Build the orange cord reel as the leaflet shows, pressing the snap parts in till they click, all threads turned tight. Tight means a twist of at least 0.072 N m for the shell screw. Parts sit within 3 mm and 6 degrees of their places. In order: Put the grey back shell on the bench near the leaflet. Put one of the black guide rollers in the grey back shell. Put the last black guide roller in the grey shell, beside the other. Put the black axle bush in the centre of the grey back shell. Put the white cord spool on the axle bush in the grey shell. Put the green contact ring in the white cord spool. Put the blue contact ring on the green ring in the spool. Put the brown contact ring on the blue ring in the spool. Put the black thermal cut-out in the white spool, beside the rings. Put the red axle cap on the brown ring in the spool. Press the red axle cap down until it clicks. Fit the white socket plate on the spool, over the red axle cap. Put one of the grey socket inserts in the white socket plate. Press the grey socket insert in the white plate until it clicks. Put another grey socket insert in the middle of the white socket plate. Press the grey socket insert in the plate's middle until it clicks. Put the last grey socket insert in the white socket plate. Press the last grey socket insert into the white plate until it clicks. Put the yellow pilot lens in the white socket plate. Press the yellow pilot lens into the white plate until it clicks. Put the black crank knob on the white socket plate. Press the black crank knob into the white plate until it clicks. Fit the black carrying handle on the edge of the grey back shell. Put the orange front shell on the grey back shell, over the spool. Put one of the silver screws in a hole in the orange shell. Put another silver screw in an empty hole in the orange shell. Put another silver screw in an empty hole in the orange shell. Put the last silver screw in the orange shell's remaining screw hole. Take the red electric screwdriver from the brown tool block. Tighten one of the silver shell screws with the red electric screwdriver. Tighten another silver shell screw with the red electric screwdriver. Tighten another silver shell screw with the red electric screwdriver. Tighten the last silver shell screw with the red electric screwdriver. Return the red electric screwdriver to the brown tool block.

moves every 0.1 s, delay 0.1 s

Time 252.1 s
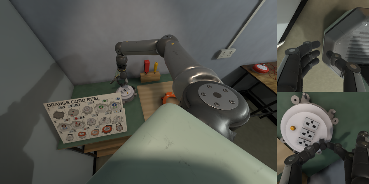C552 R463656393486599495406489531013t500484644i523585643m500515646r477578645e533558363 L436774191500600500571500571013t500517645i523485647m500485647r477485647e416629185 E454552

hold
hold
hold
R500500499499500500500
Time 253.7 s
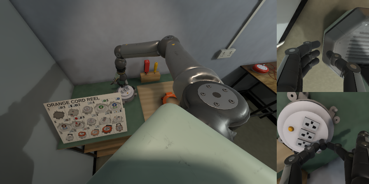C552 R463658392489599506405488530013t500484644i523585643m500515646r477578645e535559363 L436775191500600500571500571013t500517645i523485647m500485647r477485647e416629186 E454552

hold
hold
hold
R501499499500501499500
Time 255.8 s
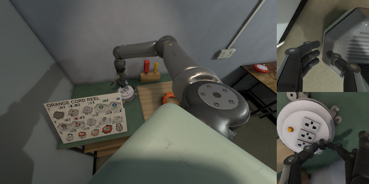C552 R463660393492600505405491531018t500481645i523585642m500516646r477578645e532559362 L436775191500600500571500571013t500517645i523485647m500485647r477485647e416629186 E454552

Rt500498500i500506496r500508496
Rt500499500i500507495m500502500r500513492
Ri500511492r500516489
Rt500499500i500508494m500501500r500513491
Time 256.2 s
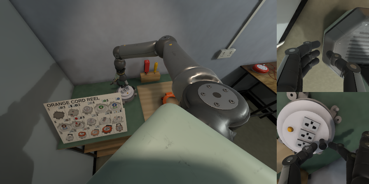C552 R463660393492600505405491531024t500478645i523590639m500520646r477588640e532559362 L436775191500600500571500571013t500517645i523485647m500485647r477485647e416629186 E454552

R500495499499501498500r500510492
R500490499498501496500i500504496r500507495
R501487498497500494500i500504496r500505496
R505487496497500493500
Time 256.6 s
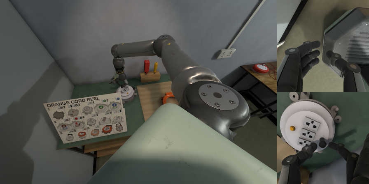C552 R463657393496600503405495532025t500478645i523597634m500521647r477601630e529558362 L436775191500600500571500571013t500517645i523485647m500485647r477485647e416629186 E454552

R508491495497500493500e483489499
R510497496497500493500r500502498e483490498
R508503497497500495500e486496497
R505507498r500503497
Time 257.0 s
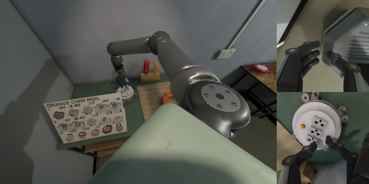C552 R467655391507600498405507532025t500477645i523596635m500521647r477601631e523554362 L436775191500600500571500571013t500517645i523485647m500485647r477485647e417629186 E454552

R501507499
R502510498m500501501e494502499
R503512498m500502502r500503497e493502499
R503512498m500503503
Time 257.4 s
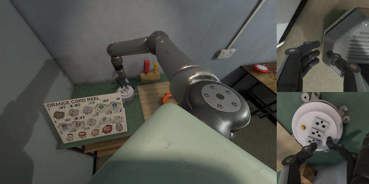C552 R466657392506600498405507532023t500477645i523596635m500518644r477600631e521554362 L436775192500600500571500571013t500517645i523485647m500485647r477485647e417629186 E454552

R504513497m500505504
hold
R506507497m500508505
R506498497m500509506
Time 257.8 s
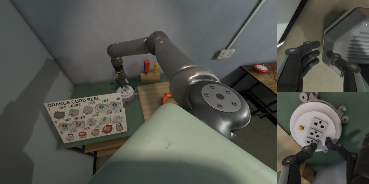C552 R466657392506600498405506532021t500477645i523596635m500517643r477600631e521554362 L436775192500600500571500571013t500517645i523485647m500485647r477485647e417629187 E454552

R505491497m500509506
R503486497m500507504
R501486498m500502501e498489501
Rm500497498
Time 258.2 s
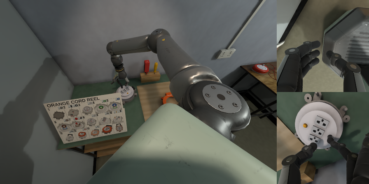C552 R467653391507600497406508532031t500477645i523596635m500526650r477600631e522552362 L436775191500600500571500571013t500517645i523485647m500485647r477485647e417629185 E454552

Rm500495497
hold
hold
hold
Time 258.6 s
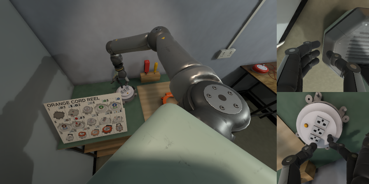C552 R467652391507600497406508532026t500477645i523596635m500521647r477600631e522550362 L436775191500600500571500571013t500517645i523485647m500485647r477485647e416629186 E454552

R508493499500498500500t500498500m500502500
R516488500500496500500t500497500
R527491501501494501500
R536497502501491501500
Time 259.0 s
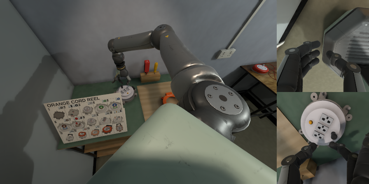C552 R472649391507600498404508528029t500476645i523596635m500523647r477600631e526548362 L436775191500600500571500571013t500517645i523485647m500485647r477485647e417629186 E454552

R544503503500488501500m500501500
R548506504500487501500
R549507504500487501500
R550507503500487501500
